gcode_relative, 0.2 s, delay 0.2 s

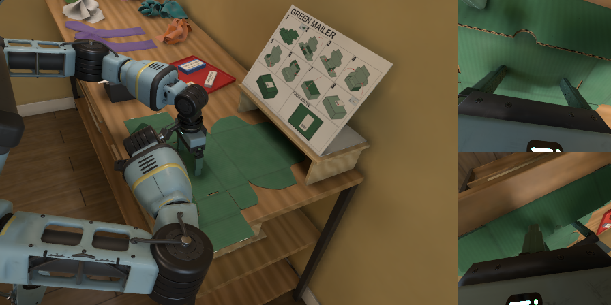R 498 -29 51, 40 31 -86, 0 94 34, 0. L 593 44 15, 1 0 -100, 1 100 0, 110. Base. Camera 226 -678 747, 44 62 -65, 86 -49 12

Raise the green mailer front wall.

T1 G91 G1 X2.8 Y-0.6 Z-7.1 A0.0 B0.0 C0.0 S0.1
T2 G91 G1 X0.0 Y0.0 Z0.0 A0.0 B0.0 C0.0 S110.0
